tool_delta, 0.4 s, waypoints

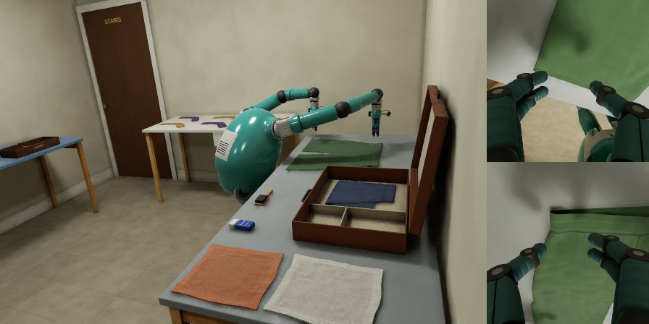R 765 609 2161, 0 100 -1, -38 -1 -92, 56, tips 0 -38 146, 12 35 147, -12 35 147. L 432 594 2397, 0 100 0, -9 0 -100, 56, tips 0 39 146, 12 -35 147, -12 -35 147. Base. Camera 1506, -3 31 95, 99 10 0

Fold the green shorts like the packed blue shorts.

R500502522500500500496t500503500i500499500m500499500 L506474542500500537497t500497499i500500499m500500499 B500500500
